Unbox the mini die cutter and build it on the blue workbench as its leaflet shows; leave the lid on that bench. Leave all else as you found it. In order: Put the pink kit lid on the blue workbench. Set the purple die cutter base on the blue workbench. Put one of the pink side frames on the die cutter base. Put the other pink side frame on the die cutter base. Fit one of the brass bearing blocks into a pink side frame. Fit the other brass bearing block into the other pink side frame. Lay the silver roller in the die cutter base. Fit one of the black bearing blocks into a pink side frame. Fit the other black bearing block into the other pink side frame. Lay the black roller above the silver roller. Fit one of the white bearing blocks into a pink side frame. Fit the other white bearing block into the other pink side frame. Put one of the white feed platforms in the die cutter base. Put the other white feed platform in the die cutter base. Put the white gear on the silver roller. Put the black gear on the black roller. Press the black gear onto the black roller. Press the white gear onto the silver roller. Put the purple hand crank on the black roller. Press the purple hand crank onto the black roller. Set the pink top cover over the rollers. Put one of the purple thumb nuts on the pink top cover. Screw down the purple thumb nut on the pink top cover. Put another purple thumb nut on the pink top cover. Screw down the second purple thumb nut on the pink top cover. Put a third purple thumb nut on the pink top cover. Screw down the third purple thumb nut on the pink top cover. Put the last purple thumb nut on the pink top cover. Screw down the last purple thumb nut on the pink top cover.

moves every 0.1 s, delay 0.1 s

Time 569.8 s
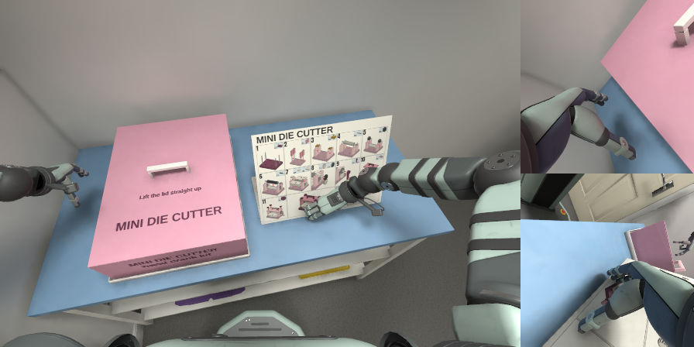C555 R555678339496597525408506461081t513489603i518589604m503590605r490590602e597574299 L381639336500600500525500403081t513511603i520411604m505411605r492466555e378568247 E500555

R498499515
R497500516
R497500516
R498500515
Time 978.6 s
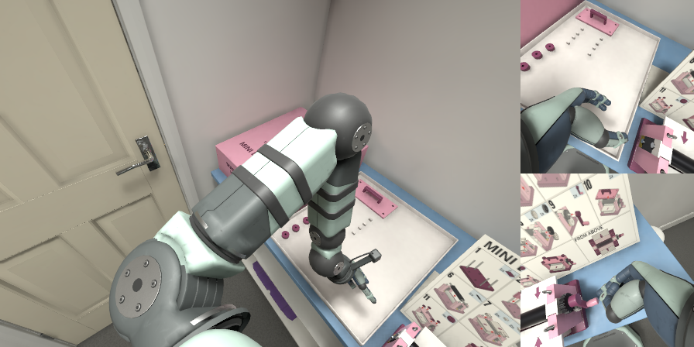C546 R622660221458557571581558502000t518537568i515538604m505537562r491534556e607553176 L566655308560562450489444418047t513488605i520428605m505430605r491466556e526542319 E554546

R503484489494486488500 L476475540513505505500i500511500m500511500
R503484489494486488500 L476475541513505504500t500497500i500505500m500505500
R503484490494486489500 L475479542513505505500t500497500i500505500m500503500
R503484490494485489500 L474486543513505506500t500497500i500504500
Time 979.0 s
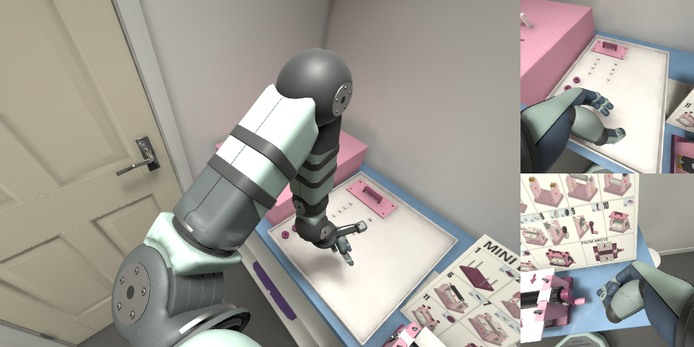C546 R623655217456568558588545514000t518537568i515538604m505537562r491534556e605545179 L558646323553574458485459410034t513484605i520437605m505439605r491466556e515531320 E554546

R503484490494485488500 L474492544513506507500t500497499i500502500m500503499r500500499
R503485489495486488500 L474496544512506508500t500500499m500501500
R503484489495486489500 L475498545512505509500t500499500i500501500
R503484489494486488500 L474498545512505510500t500494500i500503500m500502500r500500499
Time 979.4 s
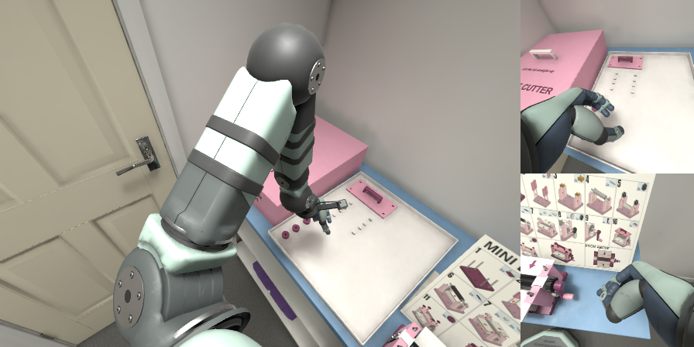C546 R626648212458580542590532530000t518537568i515538604m505537562r491534556e601538181 L547644343541586468481474405029t513481604i520439605m505441605r491466555e509529323 E554546

R503485489494486488500 L474498545511505511500t501489498i500505499m500505498r500500497
R503485489495486488500 L475498544511506511500t500501500i501500500m500499500r500500501
R503484489495485488500 L475499544511506512500i500499500
R502484489495485489500 L474499544510505512500
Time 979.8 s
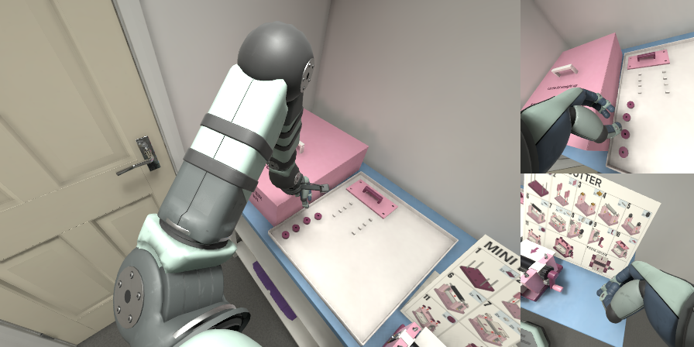C546 R628642206466590527586519547000t518537568i515538604m505537562r491534556e598532183 L536644363524595481476487404021t513476604i520442605m505443604r491466554e508530325 E554546

R502485489495486489500 L475499544510505511500
R503485489495486488500 L476499542510505511500i500499500
R502485488495486488500 L478499537509505510500
R502485488495486488500 L483498528507504507500
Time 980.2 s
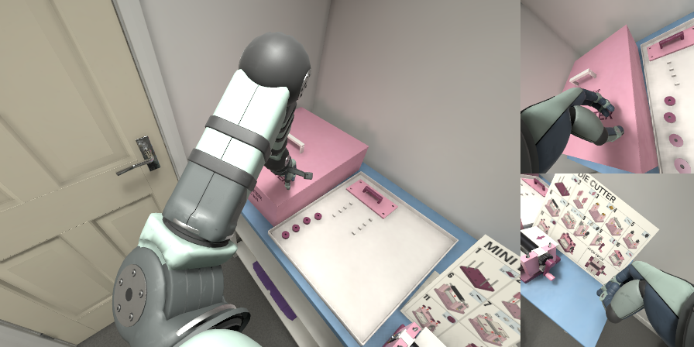C546 R630636201478597513576509564000t518537568i515538604m505537562r491534556e594527183 L525644382506600494470496405028t513481604i520441605m505440605r491466556e508534328 E554546

R502485488494486488500 L488499518505502505500
R502486489495486489500 L494499508
R502487490495487490500
R502490491496490492500
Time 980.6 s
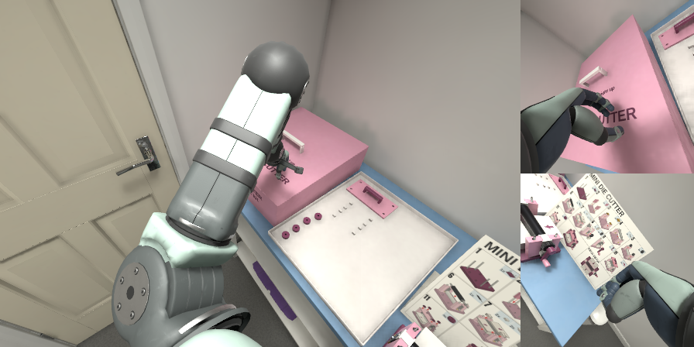C546 R632630196493600502562503578000t518537568i515538604m505537562r491534556e591523184 L521644389500600500467500406028t513481604i520440605m505440605r491466556e508536329 E554546

R501493494498494495500
hold
R499499499500499499500
hold
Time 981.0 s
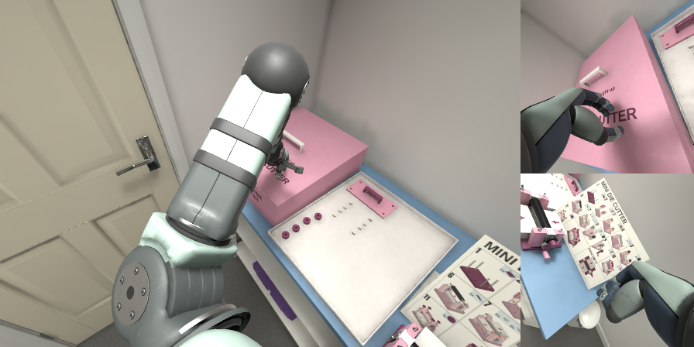C546 R632627194499600499556501583000t518537568i515538604m505537562r491534556e590522184 L521644389500600500467500406028t513481604i520440605m505440605r491466556e508536329 E554546

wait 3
R499500499
L500499498
hold
R499499499
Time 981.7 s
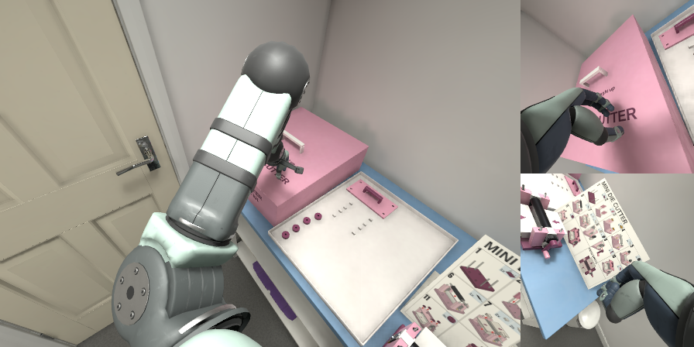C546 R632628194499600499556501583000t518537568i515538604m505537562r491534556e590522183 L521644389500600500467500406028t513481604i520440605m505440605r491466556e508535329 E554546

L499500500
hold
B500502495
B501505484
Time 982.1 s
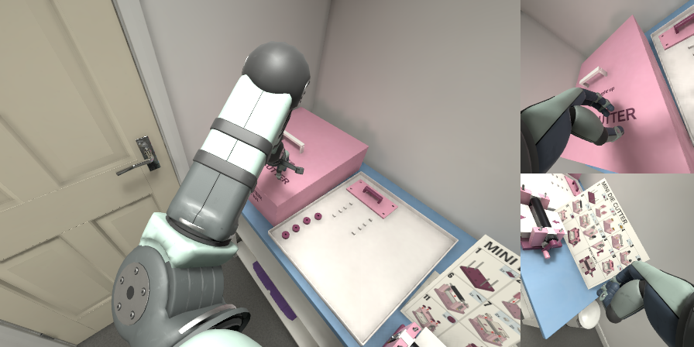C546 R632628194499600499556501583000t518537568i515538604m505537562r491534556e590522183 L521644389500600500467500406028t513481604i520440605m505440605r491466556e508536329 E554546

B502509470
B503513457
B504517446
B504519436
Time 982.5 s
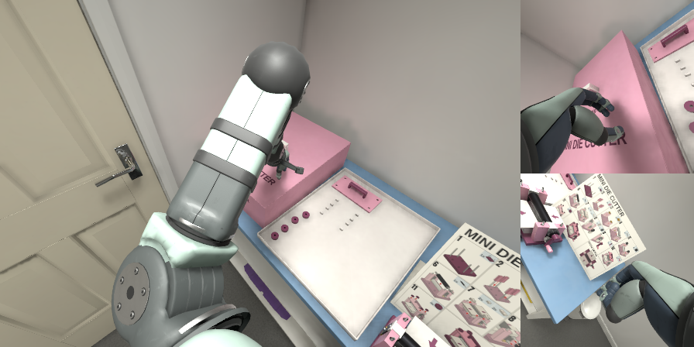C546 R632628194499600499556501583000t518537568i515538604m505537562r491534556e590522184 L521644389500600500467500406028t513481604i520440605m505440605r491466556e508536329 E554546

B505521430
B505522426
B505523425
B505523425
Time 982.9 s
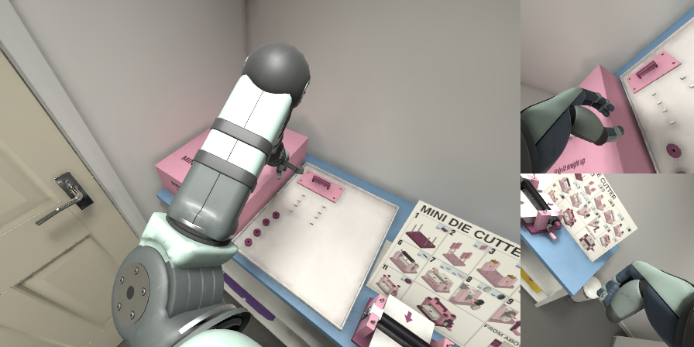C546 R632628194499600499556501583000t518537568i515538604m505537562r491534556e590522183 L522644389500600500467500406028t513481604i520440605m505440605r491466556e508536329 E554546

B506521429
B505519435
B504517444
B503514455
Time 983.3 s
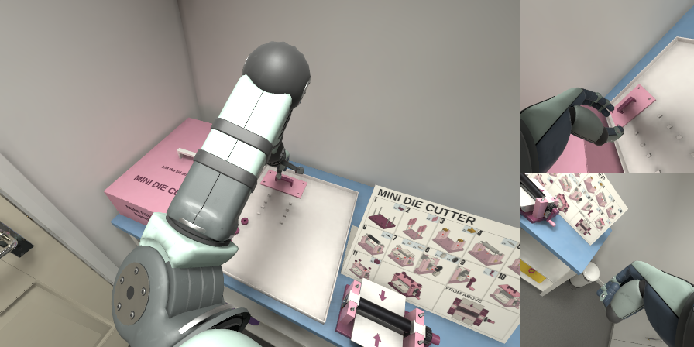C546 R632627194499600499556501583000t518537568i515538604m505537562r491534556e590522183 L522644389500600500467500406028t513481604i520440605m505440605r491466556e508536329 E554546

B502510467
B501506480
hold
hold
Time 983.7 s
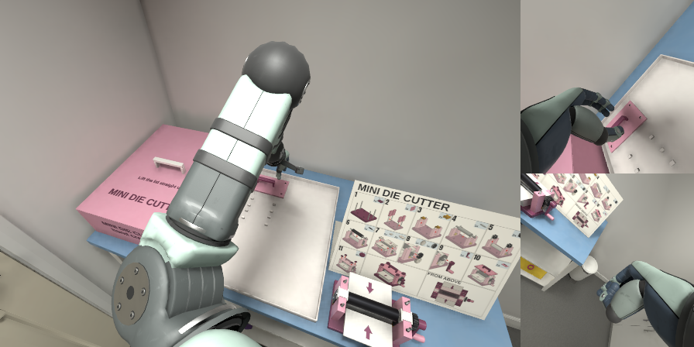C546 R632627194500600499556501583000t518537568i515538604m505537562r491534556e590522183 L521644389500600500467500406028t513481604i520440605m505440605r491466556e508535329 E554546

hold
hold
hold
L496505506
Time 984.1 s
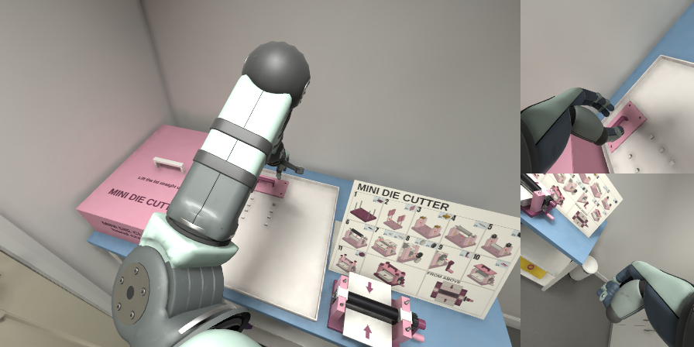C546 R632628194499600499556501583000t518537568i515538604m505537562r491534556e590522183 L521644389500600500467500406028t513481604i520440605m505440605r491466556e508536329 E554546

L492512514
L488519521
L486523526
L484526530
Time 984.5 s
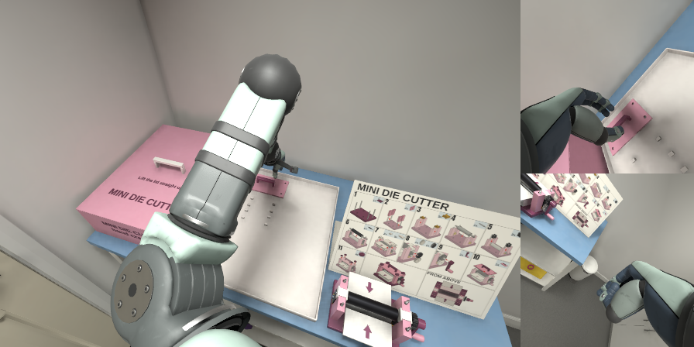C546 R632628194499600499556501583000t518537568i515538604m505537562r491534556e590522183 L517651397500600499467499406028t513481604i520440605m505440605r491466556e505544336 E554546

L484527531
L485526529
L486523526
L489517520501501500500
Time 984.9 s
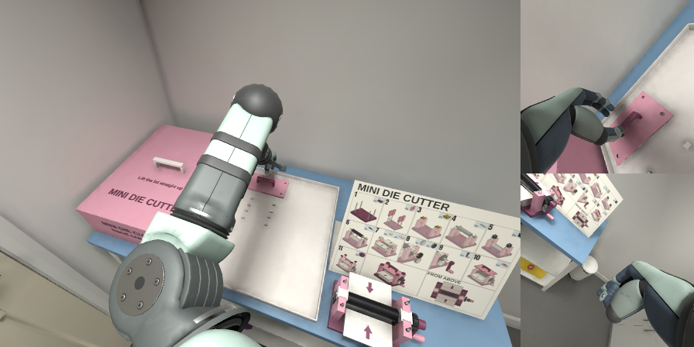C546 R632627194499600499556501583000t518537568i515538604m505537562r491534556e590522183 L511663410500600499467500405028t513481604i520440605m505440605r491466556e500559343 E554546

L493511513
L496505506
L498501501
L500499499
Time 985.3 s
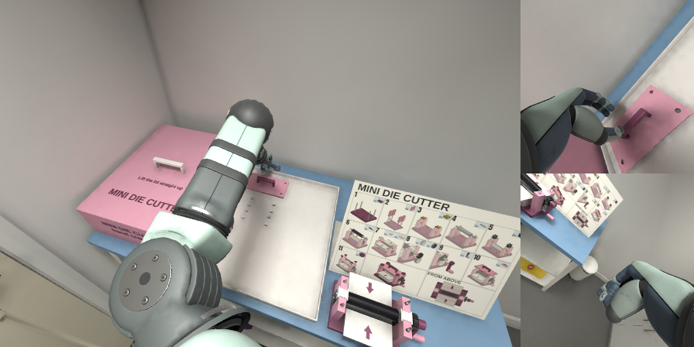C546 R632627194499600499556501583000t518537568i515538604m505537562r491534556e590522183 L509666414500600500467500406028t513481604i520440605m505440605r491466556e498565345 E554546

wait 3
L500499499
hold
hold
L500499498
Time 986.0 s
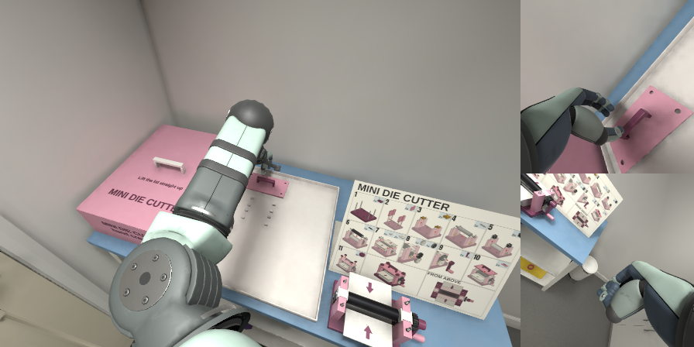C546 R632627194499600499556501583000t518537568i515538604m505537562r491534556e590522183 L509666414500600500467500406028t513481604i520440605m505440605r491466556e498565345 E554546

hold
hold
L499509499500500499500
L499519498
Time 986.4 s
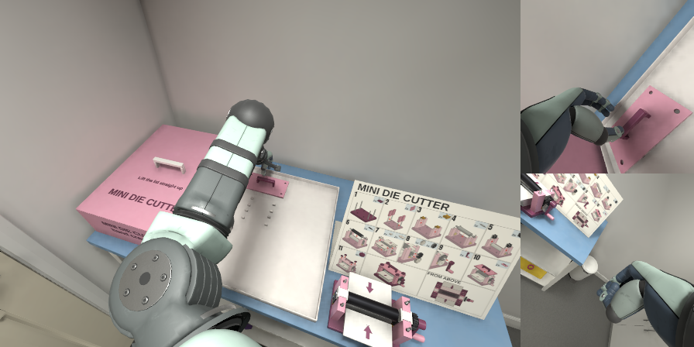C546 R632627194499600499556501583000t518537568i515538604m505537562r491534556e590522183 L509668414501600500467500406028t513481604i520440605m505440605r491466556e498566345 E554546

L498523498500500499500
L499520499
L499518499
L500516499
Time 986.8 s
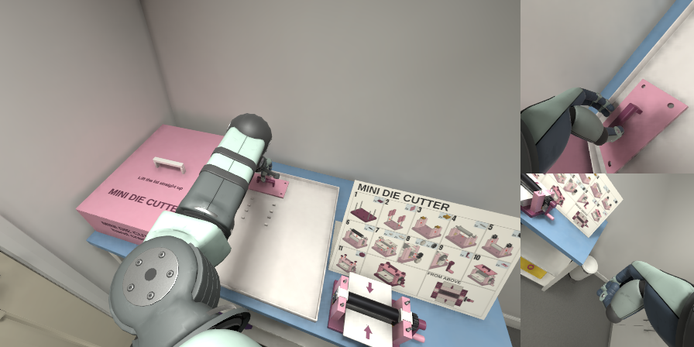C546 R632627194499600499556501583000t518537568i515538604m505537562r491534556e590522183 L509677413502600500467501406028t513481604i520440605m505440605r491466556e497575346 E554546

L500509498
hold
L500499499
Lt500499500i500501500m500501500
Lt500495500i500504500m500505500
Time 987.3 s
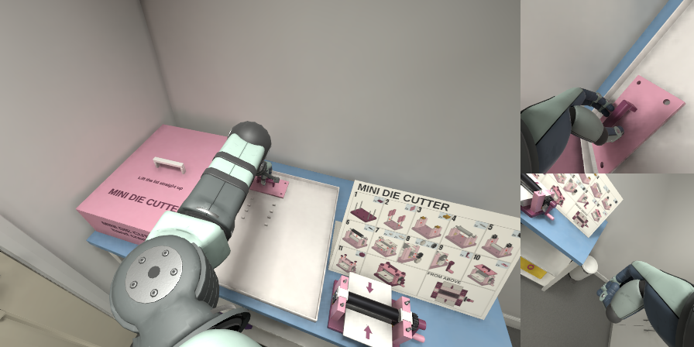C546 R632627194499600499556501583000t518537568i515538604m505537562r491534556e590522183 L509680413502600500467501406028t513481604i520440605m505440605r491466556e497577346 E554546

L499499499
Li500504500m500505500
Lt500496500i500504500m500505500
Li500504500m500505500
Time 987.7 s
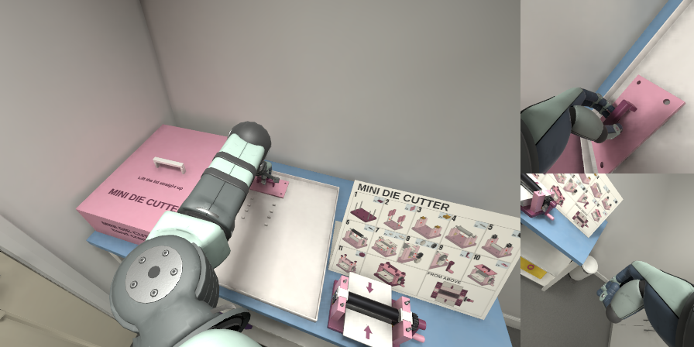C546 R632627194499600499556501583000t518537568i515538604m505537562r491534556e590522183 L509680413502600500467501406017t513475604i520446605m505447605r491466556e497577346 E554546

Lt500497500i500504500m500505500
Lt500497500i500504500m501500500
Lt500496500i500504500m500499500
Lt500501500i500504500
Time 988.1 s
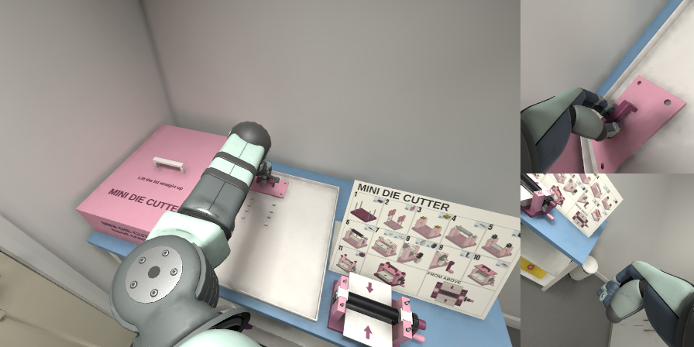C546 R632627194499600499556501583000t518537568i515538604m505537562r491534556e590522183 L509680413502600500467501406012t513474605i520449605m505448605r491466556e497577346 E554546

Lt500497499i500501499m500503499r500500499
Lt501490497i499504498m500506498r500500498
Lt501483494i499506497m500509496
Li499507497r500500498
Li499507498m499508497r500500498
